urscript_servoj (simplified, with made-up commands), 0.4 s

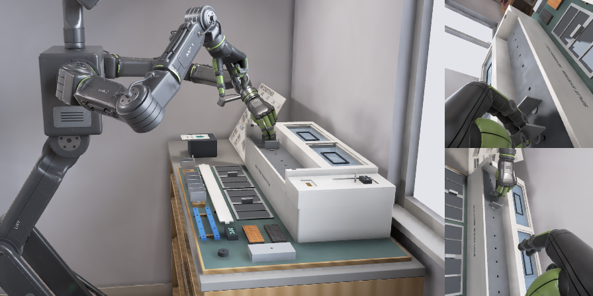R joints 79 61 -39 109 91 -90 -12, 462 -268 396, 22 -12 -97, 59 81 3, 96, tips 15 -12 123, 23 106 124, 6 106 125, -10 40 66, -22 39 59. L joints 84 29 -94 61 126 -41 -81, 657 89 172, 42 -12 -90, -5 99 -16, 0, tips 14 -42 124, 24 -52 125, 6 -55 125, -10 -43 56, -22 -42 51. Torso joints 450. Base. Camera 197 -1763 639, 15 95 -26, 99 -16 1
right: servoj([1.3790, 1.0561, -0.6779, 1.8979, 1.5819, -1.5792, -0.2177])
right: rq_move(0)
right: set_thumb([0.015, -0.012, 0.123])
right: set_index([0.023, 0.106, 0.124])
right: set_middle([0.006, 0.106, 0.125])
right: set_ring([-0.010, 0.040, 0.066])
right: set_little([-0.022, 0.039, 0.059])
left: servoj([1.4743, 0.5057, -1.6342, 1.0634, 2.1915, -0.7172, -1.4109])
left: rq_move(255)
left: set_thumb([0.014, -0.042, 0.124])
left: set_index([0.024, -0.052, 0.125])
left: set_middle([0.006, -0.055, 0.125])
left: set_ring([-0.010, -0.043, 0.056])
left: set_little([-0.022, -0.042, 0.051])
set_torso([0.450])
set_base([0.000, 0.000, 0.0000])

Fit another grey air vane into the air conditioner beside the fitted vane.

right: set_ring([-0.010, 0.041, 0.067])
right: set_little([-0.021, 0.039, 0.059])
left: servoj([1.4635, 0.5002, -1.6371, 1.0608, 2.1800, -0.7085, -1.4115])
left: set_thumb([0.023, -0.085, 0.096])
left: set_index([0.018, -0.031, 0.113])
left: set_middle([0.004, -0.031, 0.109])
set_base([0.000, 0.000, 0.0001])
